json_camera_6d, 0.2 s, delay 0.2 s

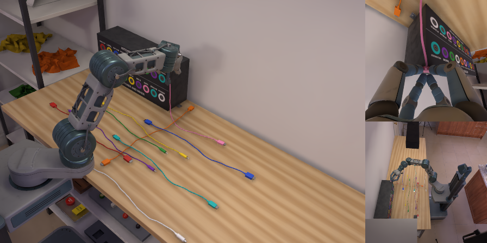R -58 -253 1570, -3 0 100, -67 -74 -2, 15, tips 0 -22 157, 22 0 156, 0 11 158, -8 0 158. Base. Camera 1026, 5 -79 -62
{"arm": {"position": [-0.058, -0.253, 1.570], "rotation": [-0.738, 0.675, -0.024, -0.675, -0.738, -0.019], "gripper": 0.015, "thumb": [0.000, -0.022, 0.157], "index": [0.022, 0.000, 0.156], "middle": [0.000, 0.011, 0.158], "ring": [-0.008, 0.000, 0.158]}, "base": [0.000, 0.000, 0.000]}

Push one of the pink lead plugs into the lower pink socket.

{"arm": {"position": [-0.058, -0.252, 1.571], "rotation": [-0.739, 0.674, -0.026, -0.673, -0.739, -0.017], "gripper": 0.000, "thumb": [0.000, -0.020, 0.156], "index": [0.017, 0.000, 0.154], "middle": [0.000, 0.003, 0.153], "ring": [0.001, 0.000, 0.153]}, "base": [0.000, 0.000, 0.000]}
